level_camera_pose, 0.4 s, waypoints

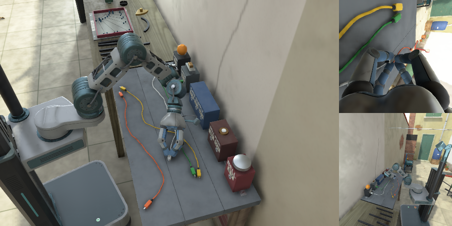R -2 948 716, -11 57 -81, -76 -58 -30, 10, tips 0 -19 156, 10 0 153, 0 10 153, -19 0 156. Camera 990, 0 71 70, 100 0 0
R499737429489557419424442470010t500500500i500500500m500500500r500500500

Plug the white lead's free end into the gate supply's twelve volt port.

R498725434510557419435442451000t500510495i492500495m500492495r517500491
